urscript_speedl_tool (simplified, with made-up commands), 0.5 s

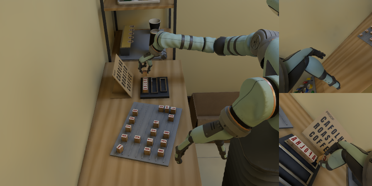R -18 831 1233, -1 100 0, -100 -1 3, 7, tips 13 27 104, 13 55 105, 5 38 53. L 111 511 411, 0 100 0, 100 0 -3, 81, tips 13 10 103, 18 -89 104, 3 -89 105. Base. Camera 903, -4 62 79, 100 6 0

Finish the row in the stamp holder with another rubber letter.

right: speedl(in_tool([0.004, 0.000, 0.001, -0.02, 0.01, 0.00]), a=5)
right: rq_move(255)
right: set_thumb([0.000, 0.000, 0.000])
right: set_index([0.000, 0.000, 0.000])
right: set_middle([0.000, 0.000, 0.000])
left: speedl(in_tool([0.000, 0.000, 0.000, 0.00, 0.00, 0.00]), a=5)
left: rq_move(0)
left: set_thumb([0.000, 0.000, 0.000])
left: set_index([0.000, 0.000, 0.000])
left: set_middle([0.000, 0.000, 0.000])
set_base([0.000, 0.000, 0.000])
